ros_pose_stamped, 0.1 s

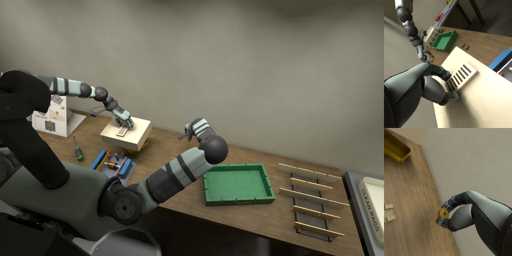R 561 -266 148, 0 0 -100, 87 50 0, 20, tips 14 22 104, 20 53 106, 5 54 105, -8 36 47. L 484 55 209, 1 -1 -100, 1 100 -1, 33, tips 13 -16 104, 20 -62 105, 6 -62 105, -8 -36 47. Base. Camera -133 -429 972, 67 14 -72, 26 -97 5
right_pose: {position: {x: 0.5612, y: -0.2661, z: 0.1485}, orientation: {x: 0.499, y: 0.866, z: -0.001, w: 0.001}}
right_gripper: {position: 0.0196}
right_thumb: {thumb_x: 0.0136, thumb_y: 0.0216, thumb_z: 0.1043}
right_index: {index_x: 0.0203, index_y: 0.0534, index_z: 0.1055}
right_middle: {middle_x: 0.0054, middle_y: 0.0542, middle_z: 0.1052}
right_ring: {ring_x: -0.0082, ring_y: 0.0362, ring_z: 0.0469}
left_pose: {position: {x: 0.4841, y: 0.0549, z: 0.2094}, orientation: {x: 0.004, y: 1.000, z: -0.006, w: 0.005}}
left_gripper: {position: 0.0327}
left_thumb: {thumb_x: 0.0130, thumb_y: -0.0163, thumb_z: 0.1044}
left_index: {index_x: 0.0204, index_y: -0.0616, index_z: 0.1052}
left_middle: {middle_x: 0.0064, middle_y: -0.0617, middle_z: 0.1053}
left_ring: {ring_x: -0.0083, ring_y: -0.0358, ring_z: 0.0468}
base: {forward: 0.0000, left: 0.0000, turn_left: 0.000}

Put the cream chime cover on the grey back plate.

right_pose: {position: {x: 0.5615, y: -0.2670, z: 0.1480}, orientation: {x: 0.500, y: 0.866, z: -0.001, w: 0.001}}
right_gripper: {position: 0.0049}
right_thumb: {thumb_x: 0.0153, thumb_y: 0.0385, thumb_z: 0.0994}
right_index: {index_x: 0.0179, index_y: 0.0424, index_z: 0.1015}
right_middle: {middle_x: 0.0051, middle_y: 0.0482, middle_z: 0.1031}
right_ring: {ring_x: -0.0082, ring_y: 0.0363, ring_z: 0.0468}
left_pose: {position: {x: 0.4846, y: 0.0542, z: 0.2100}, orientation: {x: 0.004, y: 1.000, z: -0.005, w: 0.005}}
left_gripper: {position: 0.0179}
left_thumb: {thumb_x: 0.0160, thumb_y: -0.0502, thumb_z: 0.0915}
left_index: {index_x: 0.0180, index_y: -0.0430, index_z: 0.1000}
left_middle: {middle_x: 0.0051, middle_y: -0.0440, middle_z: 0.0988}
base: {forward: -0.0101, left: 0.0573, turn_left: 0.000}
